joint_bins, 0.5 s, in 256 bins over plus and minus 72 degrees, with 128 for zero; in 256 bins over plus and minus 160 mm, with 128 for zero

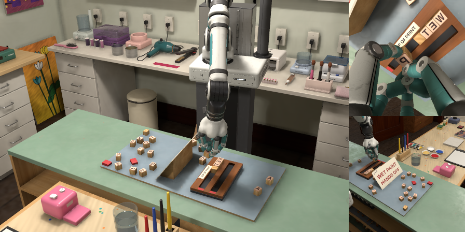R joints -16 40 95 -7 50 -49, 601 132 129, -4 -12 -99, 33 94 -12, 18, tips 0 -25 147, -14 4 119, 7 11 148, -7 11 148, 20 7 92. Torso joints 723. Base. Camera 1795 496 927, -82 -34 -46, -37 93 -4

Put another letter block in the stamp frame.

125 137 128 124 118 115 5 128 128 128 128 128 128 128 128 128 128 128 128 128 128 128 128 128 128 128
